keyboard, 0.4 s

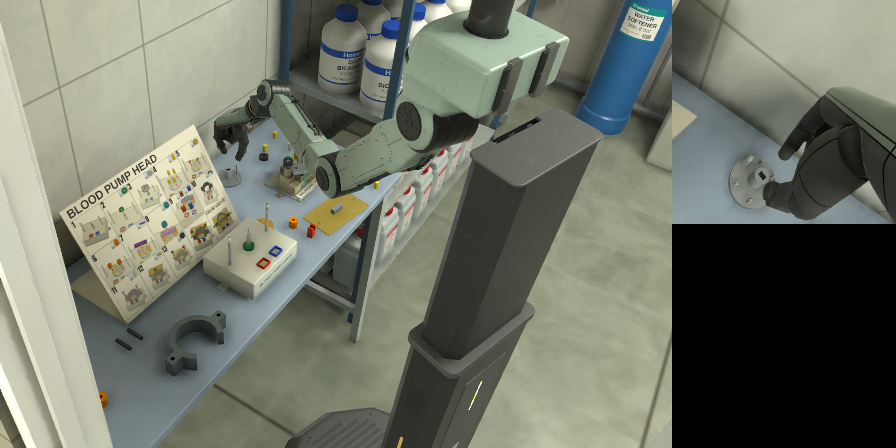R -186 1147 1509, 0 100 -2, -86 1 51, 17, tips 20 31 148, 20 81 150, 8 52 89, -13 48 79. Base. Camera 1257, 7 68 73, 100 -10 0

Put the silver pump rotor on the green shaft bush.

> a9 f32 w10 e1 z2
